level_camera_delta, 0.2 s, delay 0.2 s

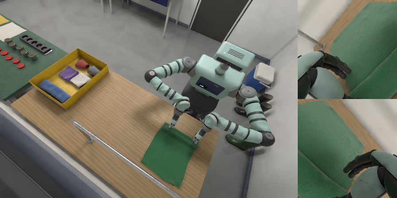R 267 945 365, 0 100 0, -54 0 -84, 49, tips 13 8 105, 18 70 106, 4 70 106. L 421 945 270, 0 100 0, 55 -1 84, 49, tips 12 -8 105, 18 -71 105, 3 -70 105. Base. Camera 1832, 8 85 52, 100 -10 0

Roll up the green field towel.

R503513505491501505501t500500500i500500500m500500500 L504513505490500506501t500500500i500500500m500500500
